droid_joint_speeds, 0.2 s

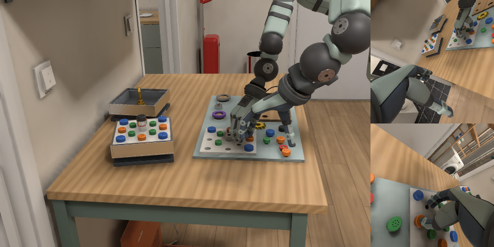R joints 114 8 46 106 21 15 -43, 473 40 41, 0 0 -100, 69 72 0, 33, tips 12 16 104, 20 62 105, 6 62 106, -9 34 55. L joints 143 0 -59 124 -68 -7 -49, 413 339 183, 1 0 -100, -90 44 -1, 81, tips 13 10 103, 18 -89 104, 3 -89 105, -11 -90 102. Torso joints 734. Base. Camera 439 1123 563, 17 -90 -40, -98 -16 -5

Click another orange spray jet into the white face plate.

[-0.05, -0.02, -0.02, -0.06, -0.03, 0.00, -0.03, 0.61, -0.002, 0.005, -0.001, 0.000, 0.000, 0.000, 0.000, 0.000, 0.000, 0.000, 0.000, 0.000, -0.01, 0.00, 0.02, -0.03, 0.01, 0.00, 0.03, 0.00, 0.000, 0.000, 0.000, 0.000, 0.000, 0.000, 0.000, 0.000, 0.000, 0.000, 0.000, 0.000, -0.001, 0.000, 0.000, 0.00]
